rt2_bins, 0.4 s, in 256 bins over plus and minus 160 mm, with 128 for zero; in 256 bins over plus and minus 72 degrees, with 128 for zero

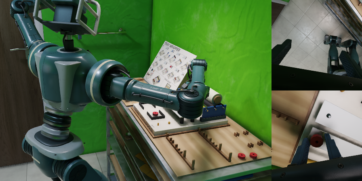R 399 -406 100, 0 0 -100, -13 99 0, 35. L 357 412 328, 0 0 -100, 0 -100 0, 110. Base. Camera -633 -933 640, 71 60 -37, 66 -75 3

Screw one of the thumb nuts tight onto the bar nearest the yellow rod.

0 128 128 128 128 128 129 219 128 128 128 128 128 128 0 128 128 128
